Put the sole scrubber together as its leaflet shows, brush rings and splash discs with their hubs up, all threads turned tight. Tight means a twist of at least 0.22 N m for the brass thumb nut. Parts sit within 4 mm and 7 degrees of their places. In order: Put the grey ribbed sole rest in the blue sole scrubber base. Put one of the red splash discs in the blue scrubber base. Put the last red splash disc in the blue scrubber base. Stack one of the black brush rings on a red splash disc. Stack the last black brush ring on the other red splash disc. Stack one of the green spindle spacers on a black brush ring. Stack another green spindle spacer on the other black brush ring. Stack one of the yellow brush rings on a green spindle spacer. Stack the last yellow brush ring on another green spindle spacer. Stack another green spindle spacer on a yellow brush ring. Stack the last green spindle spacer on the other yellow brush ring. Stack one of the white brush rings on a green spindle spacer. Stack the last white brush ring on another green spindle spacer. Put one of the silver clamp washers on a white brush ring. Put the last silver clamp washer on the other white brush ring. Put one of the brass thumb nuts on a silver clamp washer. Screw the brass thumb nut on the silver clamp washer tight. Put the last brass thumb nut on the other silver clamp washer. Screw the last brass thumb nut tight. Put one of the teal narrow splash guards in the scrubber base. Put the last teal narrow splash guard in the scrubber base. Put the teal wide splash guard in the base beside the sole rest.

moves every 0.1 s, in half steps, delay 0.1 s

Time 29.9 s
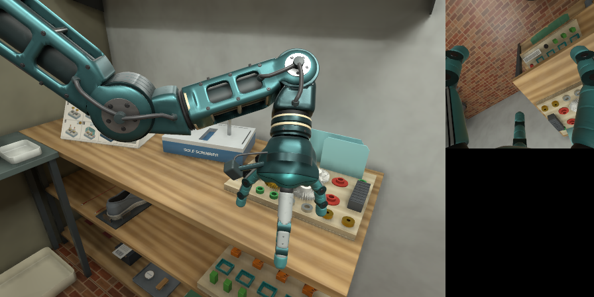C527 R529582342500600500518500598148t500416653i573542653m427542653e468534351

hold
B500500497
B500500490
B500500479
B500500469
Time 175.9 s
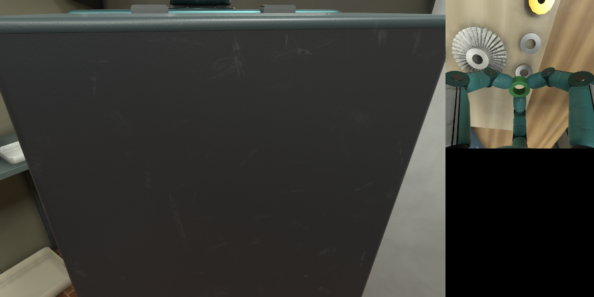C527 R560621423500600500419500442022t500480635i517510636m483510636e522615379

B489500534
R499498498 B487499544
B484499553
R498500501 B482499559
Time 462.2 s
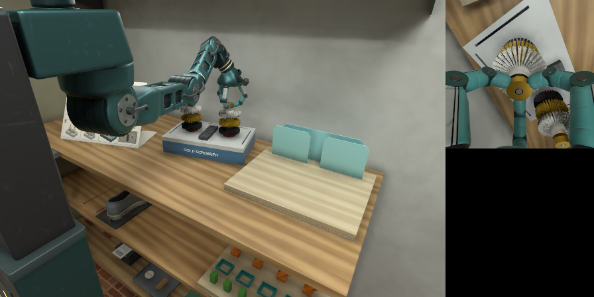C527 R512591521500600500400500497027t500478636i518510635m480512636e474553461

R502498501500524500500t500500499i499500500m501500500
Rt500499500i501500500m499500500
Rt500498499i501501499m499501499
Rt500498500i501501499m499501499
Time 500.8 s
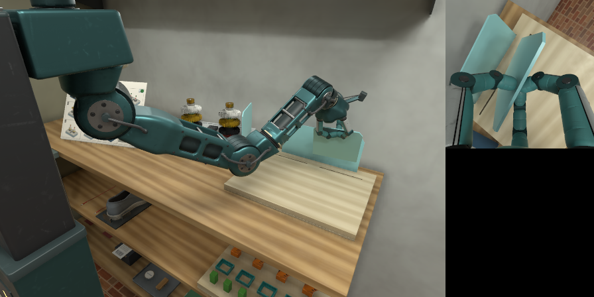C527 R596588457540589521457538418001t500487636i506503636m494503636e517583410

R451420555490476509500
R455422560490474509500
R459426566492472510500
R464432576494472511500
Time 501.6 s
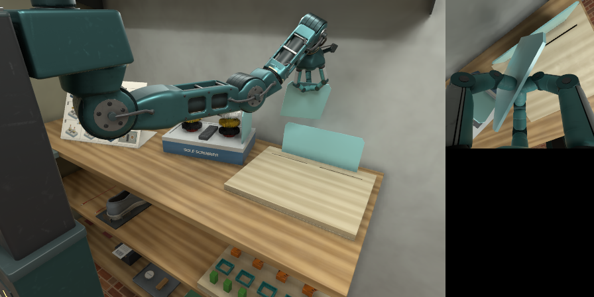C527 R578561489518596523491525403001t500487636i506503636m494503636e518543428

R439478582508470501500
R433486580511472500500
R429486579511474500500
R427490574510474497500
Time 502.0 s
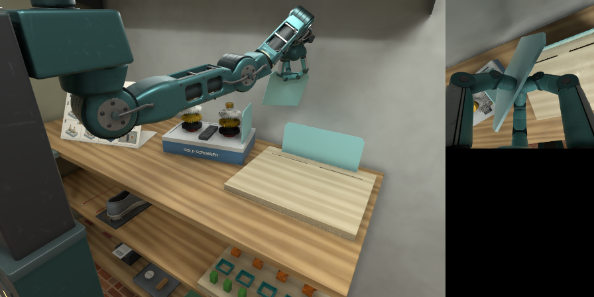C527 R563558508512594532512531406001t500487636i506503636m494503636e513537435

R423490572508474496500
R420492569506474496500
R417492566506476494500
R414496563505476493500
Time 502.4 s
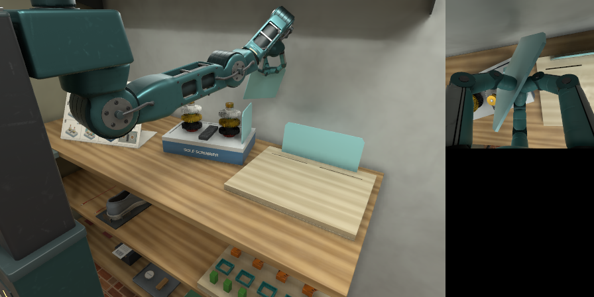C527 R546556523509592538531534411001t500487636i506503636m494503636e505537442

R411500559500478494500
R410502557500478494500
R408502554501478492500
R406502549501478492500
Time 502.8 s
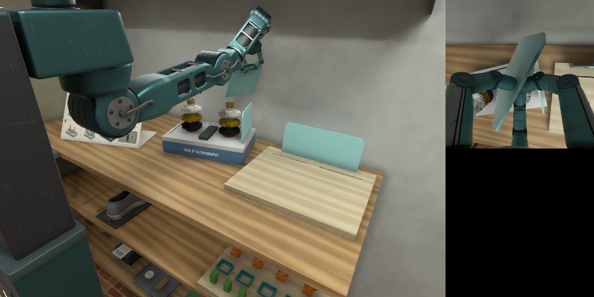C527 R526556536507591540548532418001t500487636i506503636m494503636e496538450

R405502545498480493500
R402504542498480493500
R399502538500480494500
R399502532499480496500
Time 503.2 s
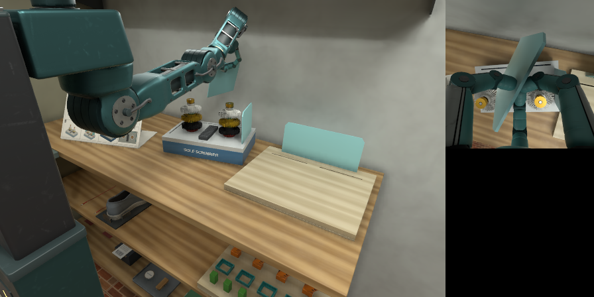C527 R504557546506591540562528427001t500487636i506503636m494503636e485538457

R399502528498480495500
R396506522496478492500
R396512518495476490500
R399522510496474488500
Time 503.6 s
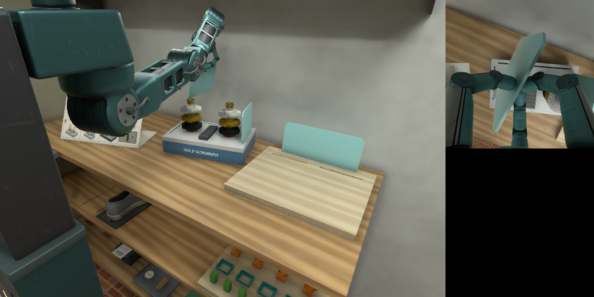C527 R482559552505592539575522437001t500487636i506503636m494503636e473538462

R401534503495470485500
R413550494495470483500
R424562486496470482500
R440576478496472482500
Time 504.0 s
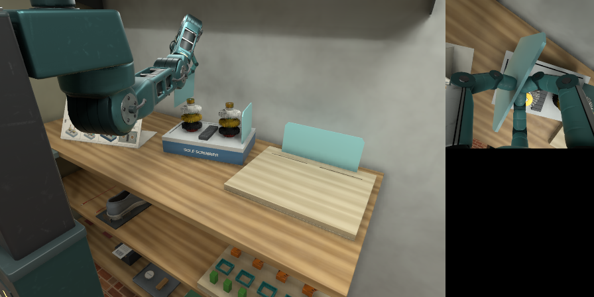C527 R462569551509592537589509455001t500487636i506503636m494503636e462549464

R453580477495476483500
R470566483497484490500
R486546491499492496500
R498524495499498497500
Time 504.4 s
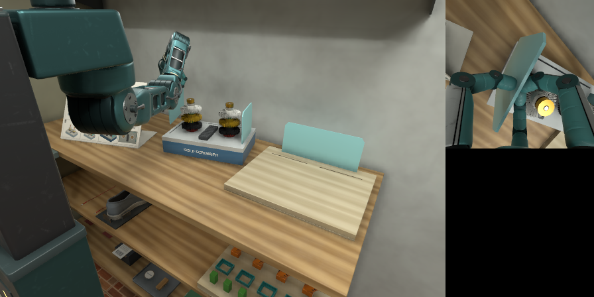C527 R455584547512592537594501467001t500487636i506503636m494503636e457563463

R501508498
R500498500
hold
hold
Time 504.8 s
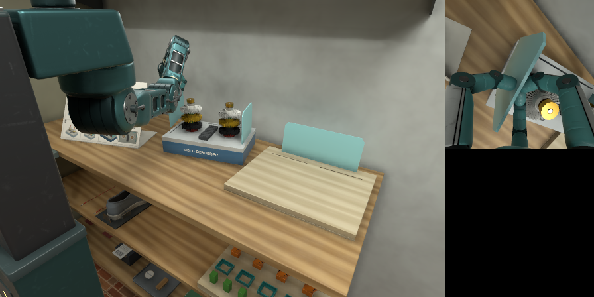C527 R455585547513592536594500467001t500487636i506503636m494503636e457564463

hold
hold
R501498498
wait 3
R502500501499502497500
R502504501500504494500
R502508501501506492500
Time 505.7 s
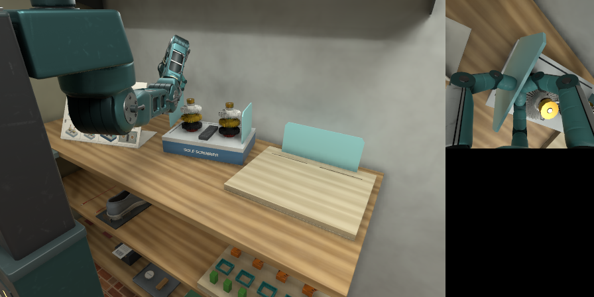C527 R455585547514592536594498466001t500487636i506503636m494503636e456564463

R500510500498504493500
R498510499499502496500
R499510497
R500510494
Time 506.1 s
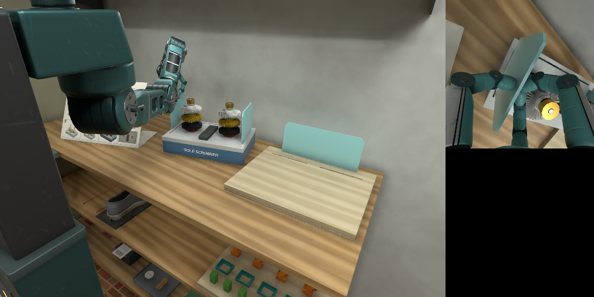C527 R455587547519592535593494464001t500487636i506503636m494503636e455566463

R501506492
R501504490
R500504487
R500502489
